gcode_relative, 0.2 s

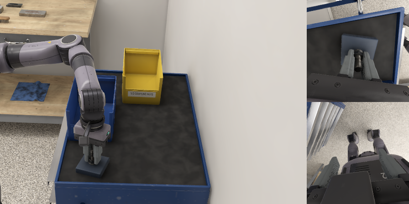R 274 50 245, 0 0 -100, 0 -100 0, 94. L 530 305 41, 1 -1 -100, -91 -42 0, 20. Camera 1236 -267 858, -54 63 -55, 73 68 7

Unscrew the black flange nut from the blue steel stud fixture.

T2 G91 G1 X0.0 Y0.0 Z0.0 A0.0 B0.1 C25.7 S0.0
